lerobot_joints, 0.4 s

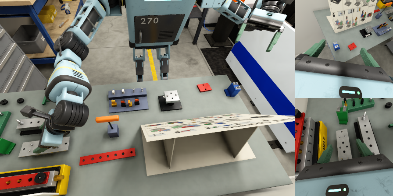R joints 93 30 -61 50 -163 101 96, 653 -503 73, 3 -75 -66, -100 -5 1, 74. L joints 27 62 29 137 -92 82 4, 409 332 228, 63 -45 -64, -58 -81 0, 110. Torso joints 440. Base. Camera 858 -165 566, -56 9 -82, 12 99 2
{"right_j1.pos": 93.3, "right_j2.pos": 30.3, "right_j3.pos": -61.5, "right_j4.pos": 49.5, "right_j5.pos": -163.3, "right_j6.pos": 100.8, "right_j7.pos": 95.6, "right_grip.pos": 67, "left_j1.pos": 26.5, "left_j2.pos": 61.6, "left_j3.pos": 29.0, "left_j4.pos": 137.0, "left_j5.pos": -92.2, "left_j6.pos": 82.3, "left_j7.pos": 4.1, "left_grip.pos": 100, "t1.pos": 440.1, "forward.pos": 0.0, "left.pos": 0.0, "turn_left.pos": 0.0}

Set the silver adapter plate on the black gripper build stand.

{"right_j1.pos": 94.8, "right_j2.pos": 27.3, "right_j3.pos": -63.1, "right_j4.pos": 42.4, "right_j5.pos": -162.0, "right_j6.pos": 98.1, "right_j7.pos": 96.7, "right_grip.pos": 67, "left_j1.pos": 26.4, "left_j2.pos": 61.4, "left_j3.pos": 29.0, "left_j4.pos": 137.0, "left_j5.pos": -92.3, "left_j6.pos": 82.2, "left_j7.pos": 4.0, "left_grip.pos": 100, "t1.pos": 440.4, "forward.pos": -0.2, "left.pos": -0.2, "turn_left.pos": 0.0}
